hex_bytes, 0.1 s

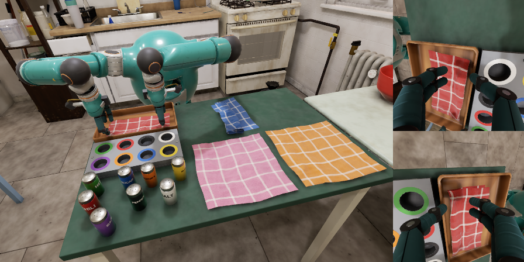R -351 412 593, -6 96 28, -20 -29 94, 41, tips 0 -30 145, 12 28 147, -12 28 147. L -157 408 626, -7 96 28, 21 29 -94, 40, tips 0 29 145, 12 -28 147, -12 -28 147. Base. Camera 480, -4 61 79, 100 6 0

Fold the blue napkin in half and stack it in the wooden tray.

8037EF7B883B7FB7FEAF08008008008008008008008008007FF8107B379E7FF801AD0800800800800800800800800800800800800
